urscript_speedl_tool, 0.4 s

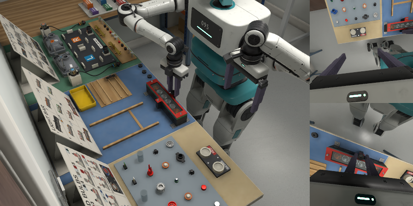R 65 1004 1050, 0 100 -1, 69 0 -73, 31. L 284 766 769, 0 100 0, -51 0 86, 128. Base. Camera 1908, -2 72 70, 100 2 0

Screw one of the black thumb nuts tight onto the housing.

speedl(in_tool([0.000, 0.001, 0.000, 0.00, 0.01, -1.08]), a=5) # right
rq_move(226) # right
speedl(in_tool([0.000, 0.000, 0.000, 0.00, 0.00, 0.00]), a=5) # left
rq_move(0) # left
set_base([0.000, 0.000, 0.000])
